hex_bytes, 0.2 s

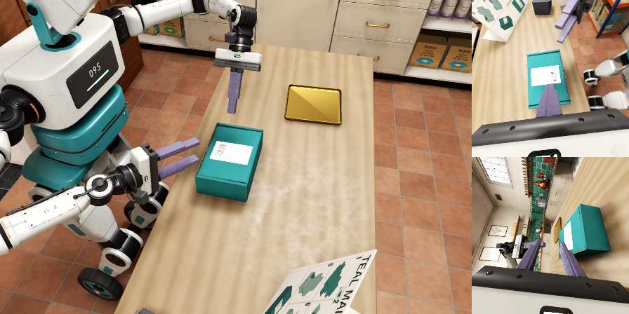R -117 722 692, 78 14 61, -11 99 -9, 50. L -16 719 859, -14 81 -56, -97 0 24, 0. Base. Camera 889, 0 73 68, 100 1 0

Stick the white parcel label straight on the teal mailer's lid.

8047B17F58008008009B678F7D07147F0801811AFF800800800
